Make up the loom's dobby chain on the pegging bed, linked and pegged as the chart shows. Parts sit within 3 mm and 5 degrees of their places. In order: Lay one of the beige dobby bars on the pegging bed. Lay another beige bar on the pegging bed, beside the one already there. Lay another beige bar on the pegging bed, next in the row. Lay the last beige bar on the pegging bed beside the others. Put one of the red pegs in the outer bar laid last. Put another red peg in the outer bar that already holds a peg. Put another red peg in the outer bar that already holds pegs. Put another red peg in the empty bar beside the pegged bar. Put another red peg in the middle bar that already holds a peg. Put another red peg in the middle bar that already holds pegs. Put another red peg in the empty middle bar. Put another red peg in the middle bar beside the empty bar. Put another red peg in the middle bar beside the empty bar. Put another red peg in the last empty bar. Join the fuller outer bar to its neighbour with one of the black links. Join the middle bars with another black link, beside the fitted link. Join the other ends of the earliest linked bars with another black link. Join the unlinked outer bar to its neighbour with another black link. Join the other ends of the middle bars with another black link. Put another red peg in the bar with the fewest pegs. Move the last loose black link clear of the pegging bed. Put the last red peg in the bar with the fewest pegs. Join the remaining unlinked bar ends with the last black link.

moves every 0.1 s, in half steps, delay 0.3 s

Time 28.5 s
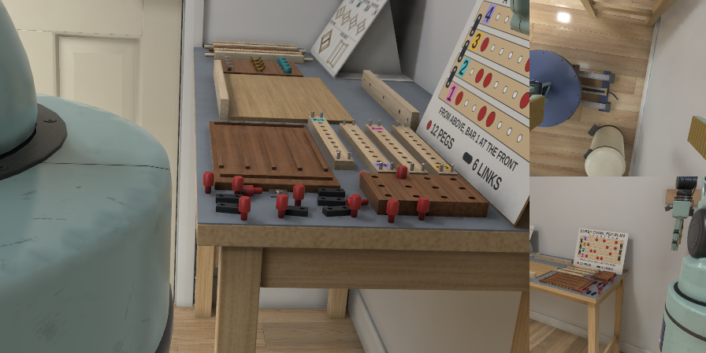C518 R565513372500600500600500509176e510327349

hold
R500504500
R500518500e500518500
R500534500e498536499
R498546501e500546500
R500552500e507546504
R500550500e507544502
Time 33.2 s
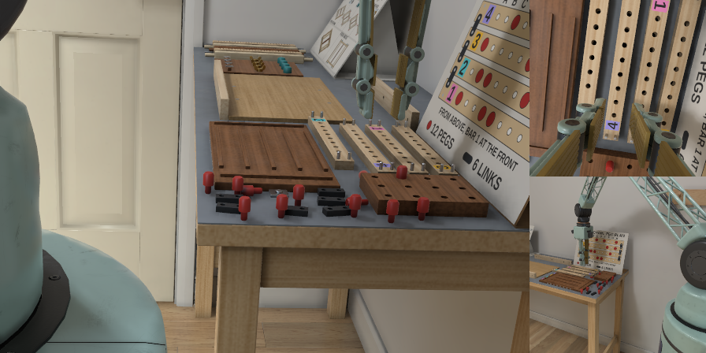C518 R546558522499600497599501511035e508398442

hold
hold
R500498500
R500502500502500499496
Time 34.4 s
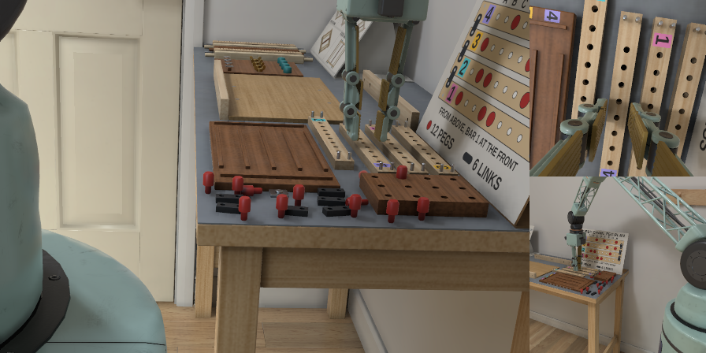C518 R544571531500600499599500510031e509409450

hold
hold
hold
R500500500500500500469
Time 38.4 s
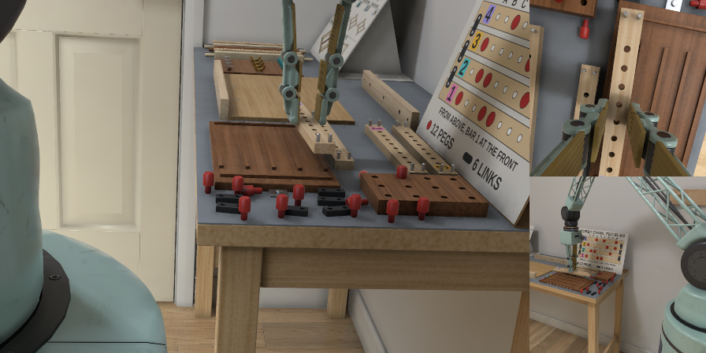C518 R519562520500600500400500490027e493392443

R501520502
R501538502
R500538500
R499522498502500499500
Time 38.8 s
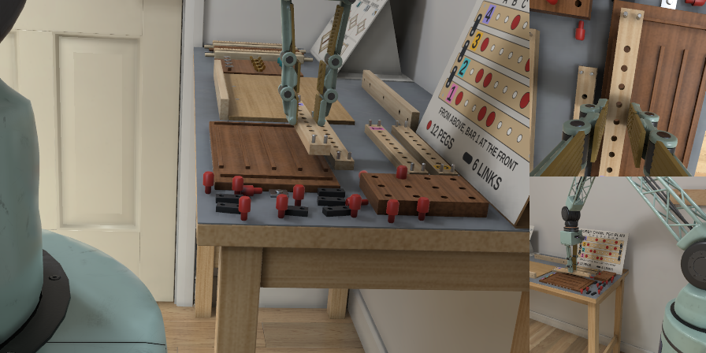C518 R519563520499600500400500491027e494393443

R500512500
R500510500
hold
hold
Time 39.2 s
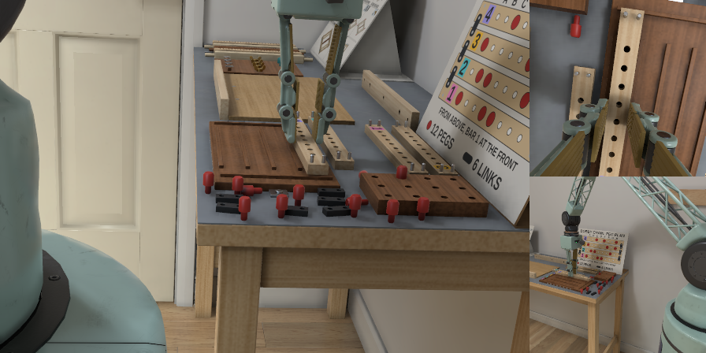C518 R519569520500600501400500491027e495396446

hold
hold
R500500500500502500510
R500500500500502500507
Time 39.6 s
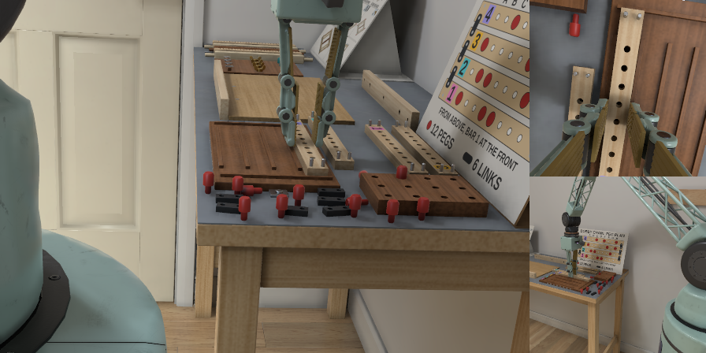C518 R519570520500600501400500491027e495396446

hold
hold
hold
hold
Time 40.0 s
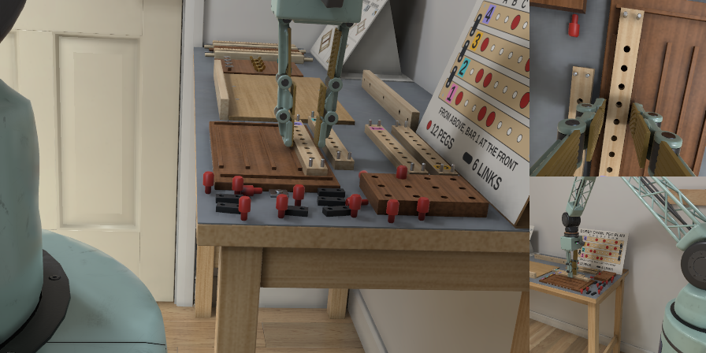C518 R519570520500600501400500492035e495396446

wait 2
R500480500
R504462501
R527460507
R552474516
R579490523
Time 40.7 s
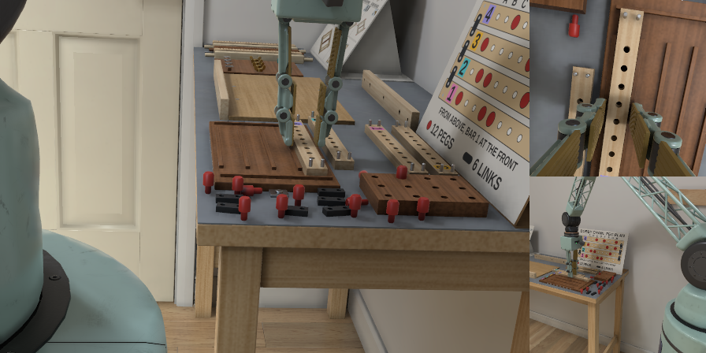C518 R519567520500600501400500491035e494394444

R595498527
R604502529
R603502527
R604502529501500498500
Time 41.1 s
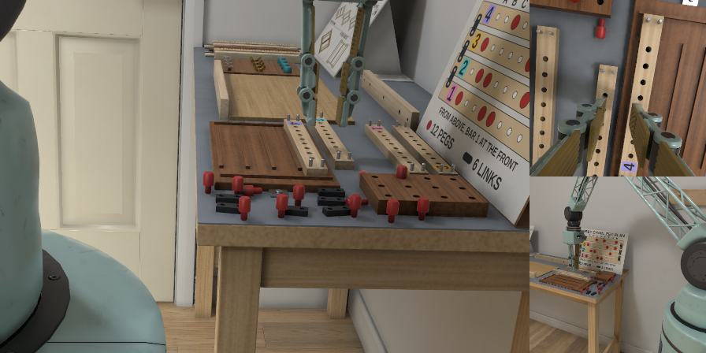C518 R532562524499600500400499491035e503398444

R599504528
R586506523
R566508519
R534506511
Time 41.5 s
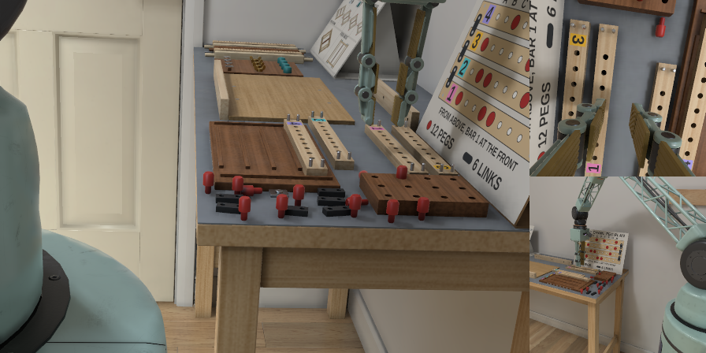C518 R555562530498600499400498491035e516408446

R511502503
hold
hold
R498528501502500485497
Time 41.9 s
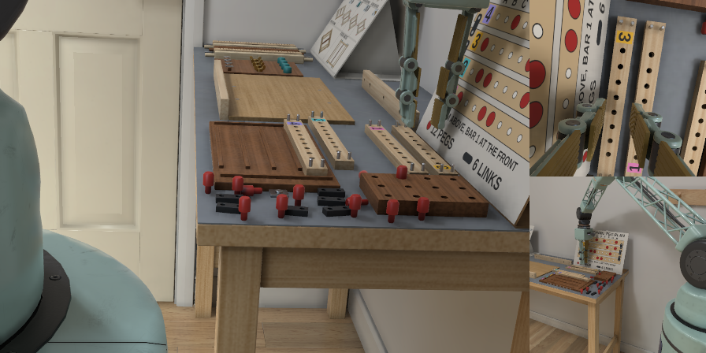C518 R567563533498600500400498491035e521413447

R496552499501500475500
R494548500500500479500
R498526499
R499512498501500498500
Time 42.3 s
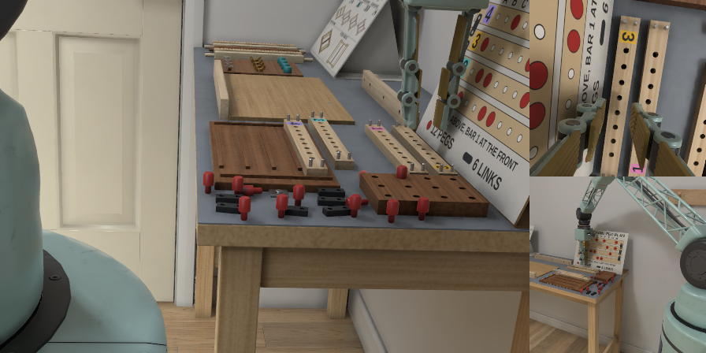C518 R566567533505600501400505492035e517413449

R500510500501500502500
R500504500499500513500
R498502501498500521500
R498502499499500519500
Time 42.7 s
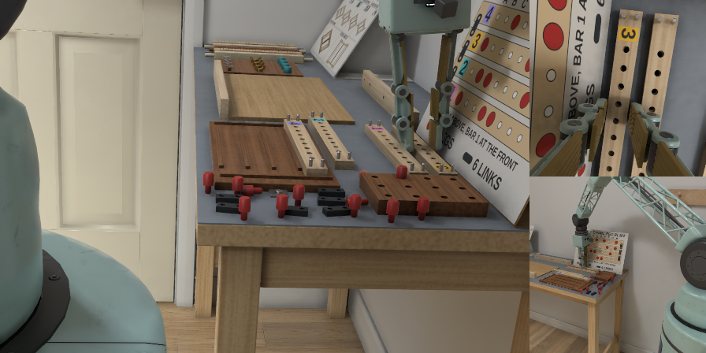C518 R566573533511599501401511492032e516414451

hold
hold
hold
hold
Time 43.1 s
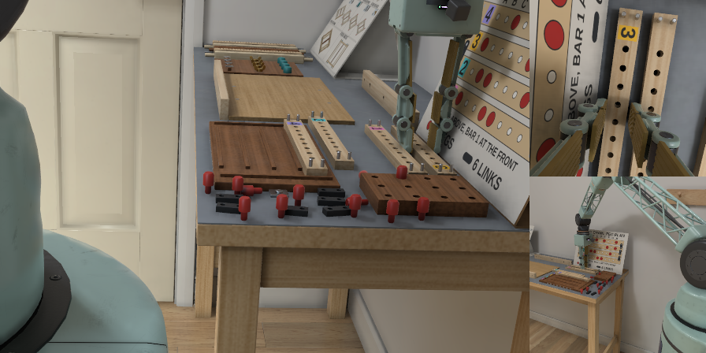C518 R566573533501600500400501492032e521417450

R500498500500500500468
hold
hold
hold
hold
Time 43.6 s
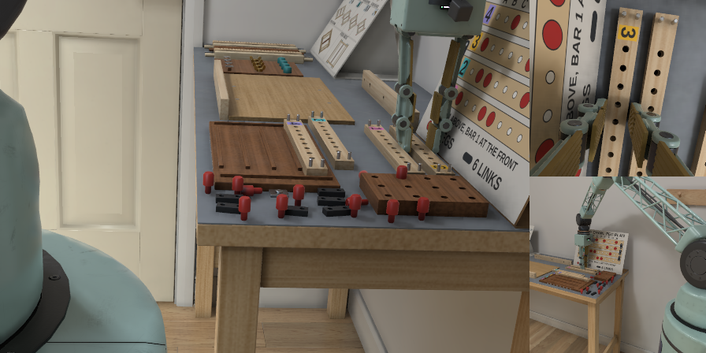C518 R565573533500600500400500491032e521417450

hold
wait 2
R500474500
R496448499
R475438493
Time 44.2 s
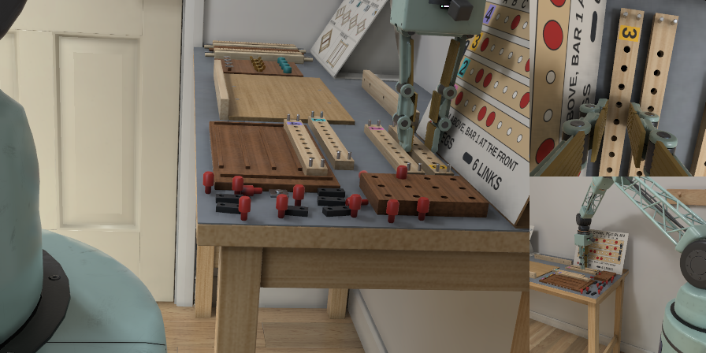C518 R565573533500600500400500491027e521417450

R449454488498496499500
R424468482497480497500
R407476479497460497500
R402488476497440497500
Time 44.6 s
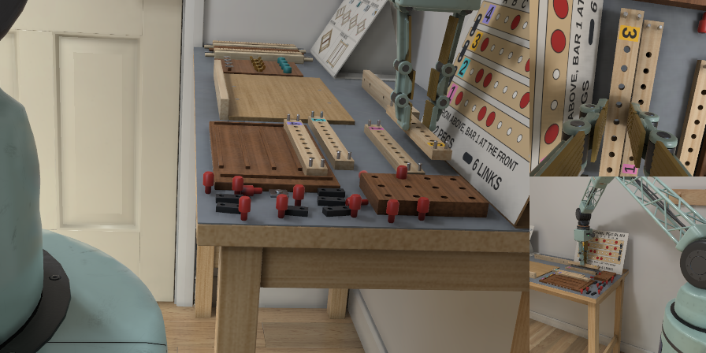C518 R560562531501600501400501490027e516407446

R400494477495426497500
R402500476494420500500
R402500476494420500500
R402498476494420500500
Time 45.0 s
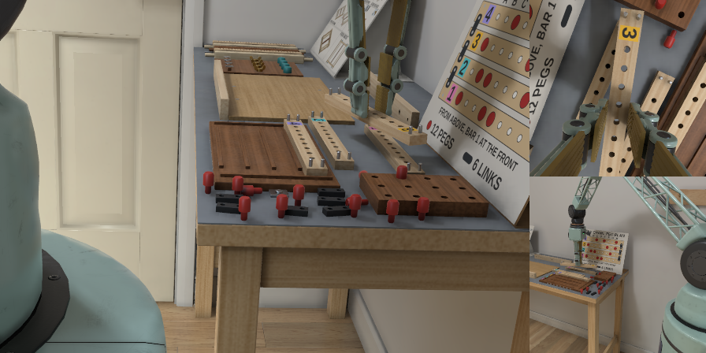C518 R539559527505600502414505450027e502396443

R404500478493422498500
R418500482493422498500
R437500485491420498500
R466500491491422498500
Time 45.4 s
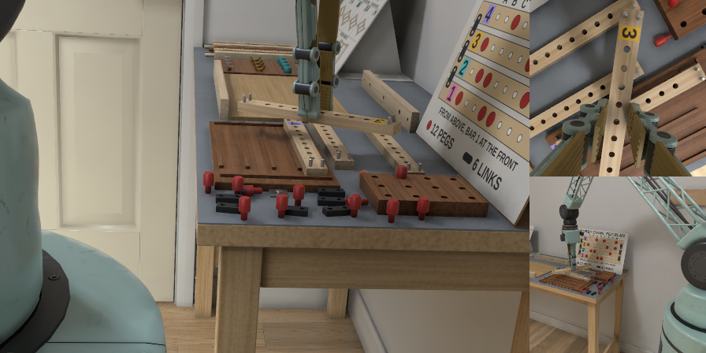C518 R518559522507600502459505409027e488389442

R491500498491422498500
R502498501491422498500
R502500501491422498500
R500500500493422496500
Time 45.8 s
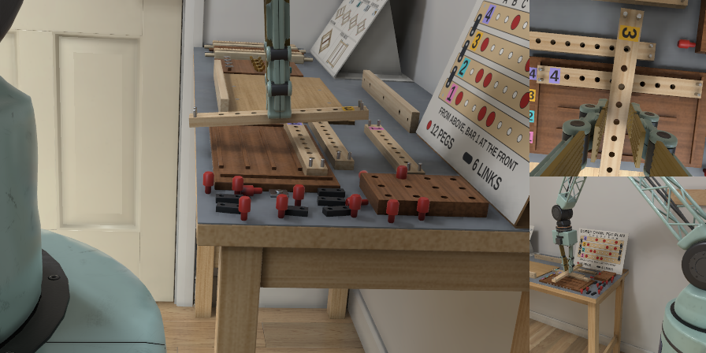C518 R509559519509600501519499402027e482387442

R500500500492422494500
R500498500492422494500
R500500500490422495500
R500502500490422495500
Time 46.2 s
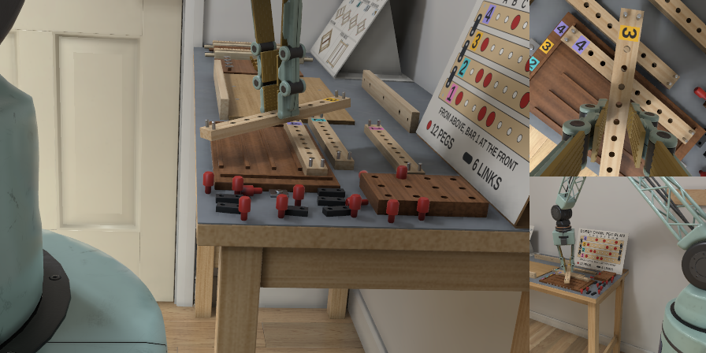C518 R509559519511599501572492431027e481387442

R498506501490426495500
R500512500491436496500
R500516500493450498500
R500510500496472499500
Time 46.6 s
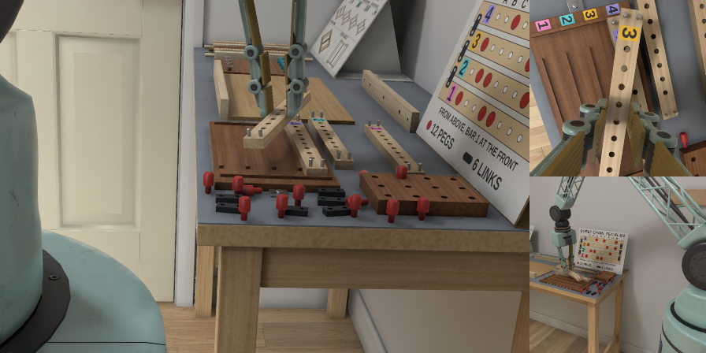C518 R509559520515599501598486484027e480387442

hold
hold
R502500499500500500500
hold
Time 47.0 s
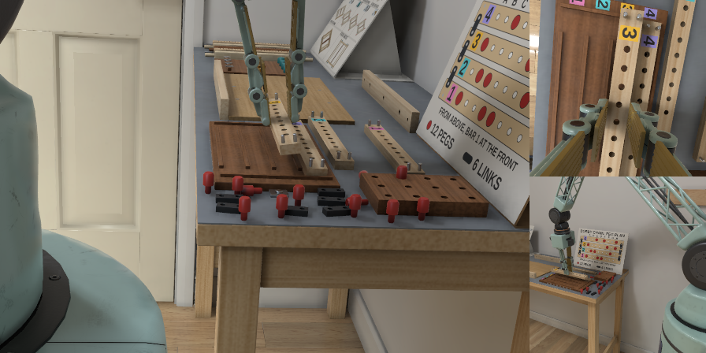C518 R509561520515599501598485508027e480389443

R500504500
R499518498
R501534498499500502500
R502534499
R502522499
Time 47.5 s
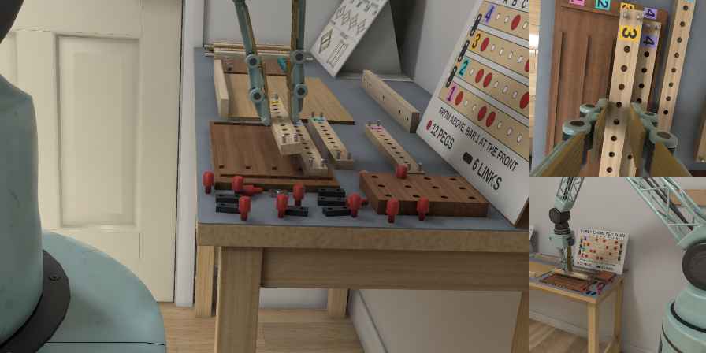C518 R509562520515599501598485508027e480389444

R500510500
R500508500
R500506500
hold
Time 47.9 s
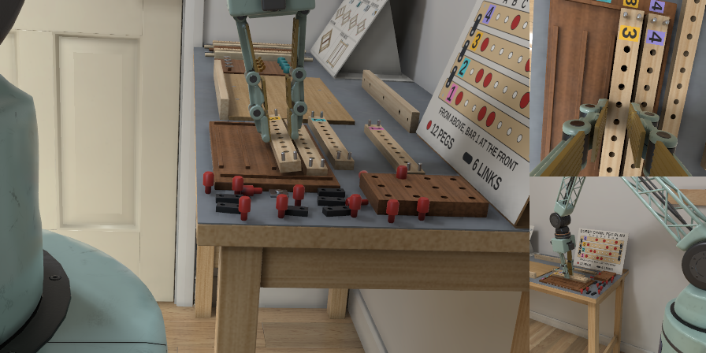C518 R509568519514599500599486508027e481393447

hold
hold
R500502500500500500510
R500502500500500500507
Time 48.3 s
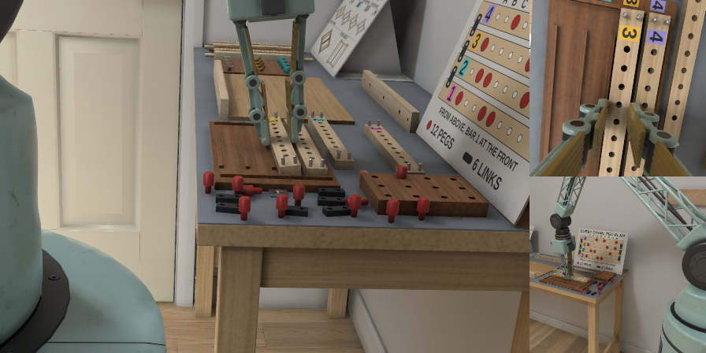C518 R509569519514599501599486508027e481393447

hold
hold
hold
hold
hold
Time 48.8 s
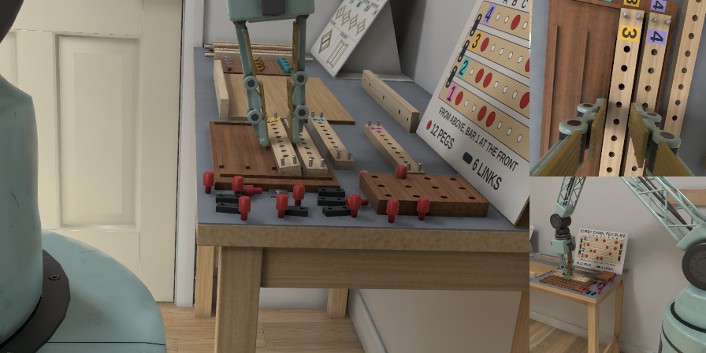C518 R509569519514599501599486508035e481393447

hold
R496500501
R492500500
hold
R496500499
hold
R500500500
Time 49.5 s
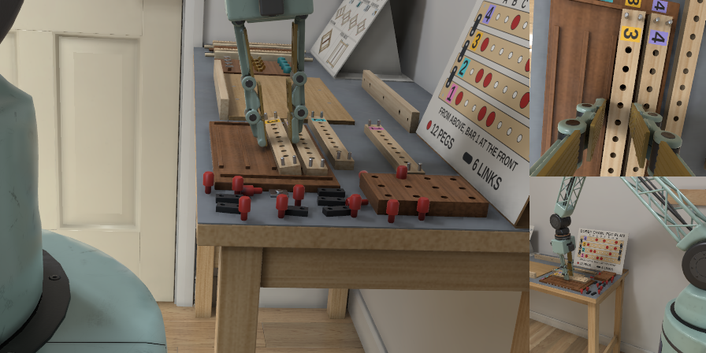C518 R508569519514599501599486508035e481393447

R506500500
R509500502
R506500500
hold
